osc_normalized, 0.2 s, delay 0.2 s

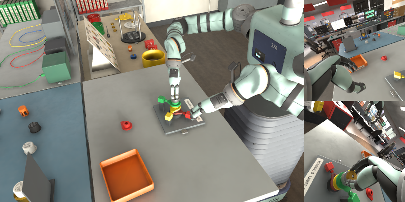R 474 -43 126, 0 -1 -100, 45 90 -1, 23, tips 13 24 104, 20 58 105, 5 59 105. L 477 205 241, 8 -46 -88, -98 -18 0, 42, tips 13 -12 104, 20 -66 105, 5 -66 105. Base. Camera 736 682 754, -16 -74 -65, -96 27 -7

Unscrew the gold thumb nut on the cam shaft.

[0.005, 0.003, -0.001, 0.012, 0.008, 0.703, 0.78, 0.000, -0.010, 0.000, 0.000, 0.000, 0.000, 0.000, 0.000, 0.000, 0.000, 0.000, 0.000, 0.000, 0.000, 0.000, -0.04, 0.000, 0.000, 0.000, 0.000, 0.000, 0.000, 0.000, 0.000, 0.000, 0.000, 0.000, 0.000]
